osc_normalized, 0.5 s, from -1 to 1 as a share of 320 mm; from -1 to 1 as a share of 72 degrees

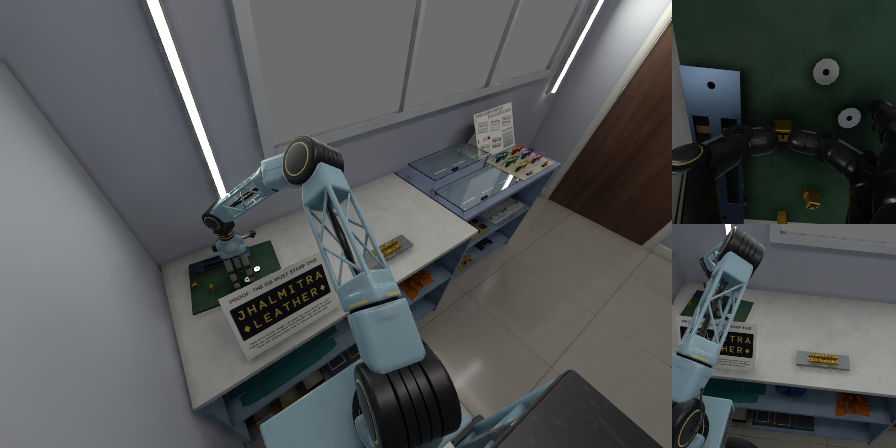R 812 154 839, 0 0 -100, -100 5 0, 8, tips 0 -18 158, 30 94 177, 0 14 160, -30 103 173. Base. Camera 11 161 1730, 62 -37 -69, -52 -86 0

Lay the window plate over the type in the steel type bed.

[0.000, 0.000, -0.022, 0.000, 0.000, 0.000, 1.00, 0.000, -0.010, 0.006, 0.000, 0.000, 0.000, 0.000, 0.015, 0.009, 0.000, -0.011, 0.010, 0.000, 0.000, 0.000]
